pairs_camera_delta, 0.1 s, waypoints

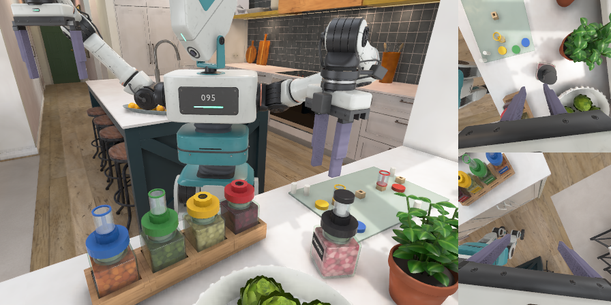R -460 -211 738, 0 92 39, -100 -3 7, 128. L 209 28 595, 0 92 39, 38 36 -85, 46. Base. Camera 500, 0 -92 -39

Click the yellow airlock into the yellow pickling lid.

R: position x=+0 y=+0 z=+0 rotation rx=-0.2 ry=+0.0 rz=-0.1 | L: position x=+0 y=+0 z=+0 rotation rx=+0.1 ry=+0.7 rz=-0.2 | base forward=+0 left=+0 turn_left=+3.6
